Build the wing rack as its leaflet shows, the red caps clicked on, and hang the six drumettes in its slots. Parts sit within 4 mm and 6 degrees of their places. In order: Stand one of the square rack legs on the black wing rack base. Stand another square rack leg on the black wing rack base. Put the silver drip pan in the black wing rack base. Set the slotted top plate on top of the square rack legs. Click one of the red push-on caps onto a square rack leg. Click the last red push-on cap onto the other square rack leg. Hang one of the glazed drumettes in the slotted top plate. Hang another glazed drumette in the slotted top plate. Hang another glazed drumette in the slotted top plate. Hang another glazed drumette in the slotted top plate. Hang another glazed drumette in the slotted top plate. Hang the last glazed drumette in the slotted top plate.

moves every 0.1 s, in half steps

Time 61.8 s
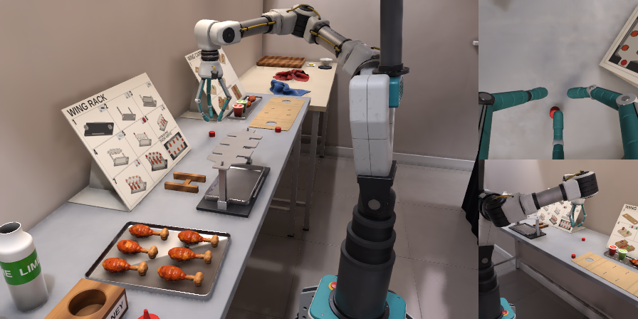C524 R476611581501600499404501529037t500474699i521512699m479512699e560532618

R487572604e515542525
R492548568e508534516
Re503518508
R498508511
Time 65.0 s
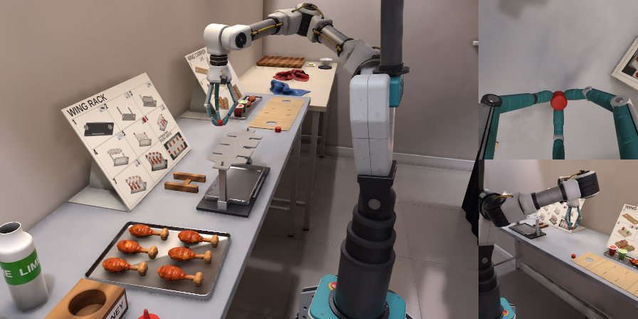C524 R485610571500600500404499529018t500485699i514508699m487508699e563528619

R561408357
R561408357
R563412356e484432446
R562420354e482432441
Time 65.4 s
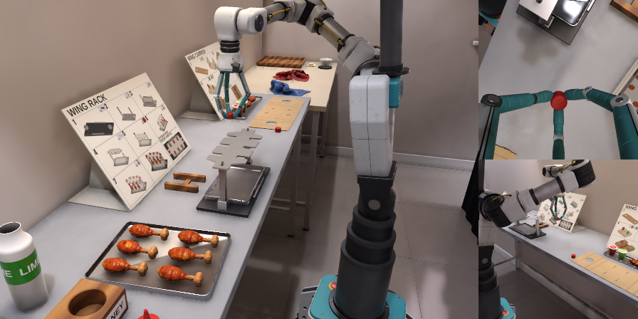C524 R494595549500600501404499529018t500485699i514508699m487508699e561518611

R565430349e479432433
R562444359e477442434
R554458378
R538472413
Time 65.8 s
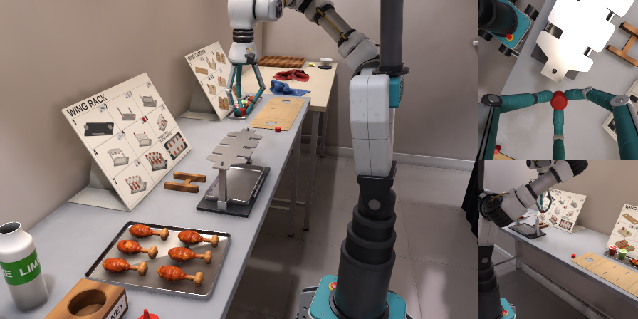C524 R504586527500600501404499529018t500485699i514508699m487508699e557507600

R523484450
Rt500514495i478489491
hold
hold
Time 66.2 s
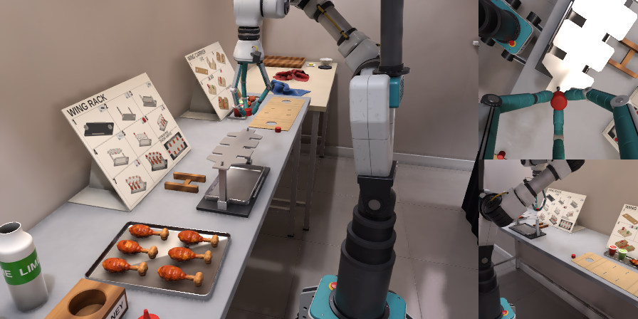C524 R507584521500600500404500529018t500485698i514508699m487508699e556505597

hold
R501522497
R501542497
R504556499
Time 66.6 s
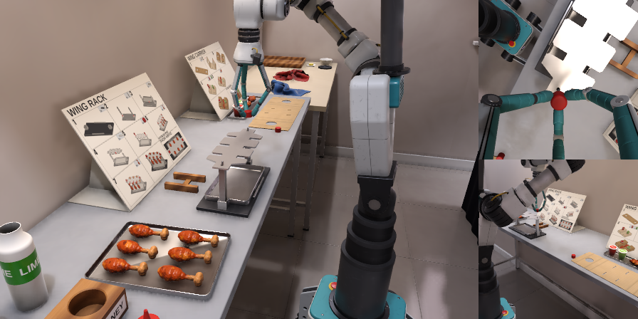C524 R507586521500600500404500529018t500485698i514508699m487508699e556506598

R502552499
R503540497
R501530497
R501518497
